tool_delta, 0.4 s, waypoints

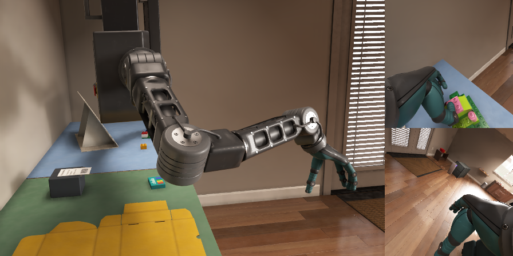R 363 409 962, 0 100 0, 97 0 25, 96, tips 15 -12 123, 21 106 124, 4 106 125, -13 107 122. L -260 389 2174, 13 99 0, -8 1 -100, 23, tips 18 -21 105, 17 -74 107, 6 -44 74, -10 -40 66. Base. Camera 1334, -1 23 97, 100 3 0

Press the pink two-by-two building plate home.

R497500499500500500500t500500500 L499501505500499500504t498504502i500500500m500500500r500499499 B500500500
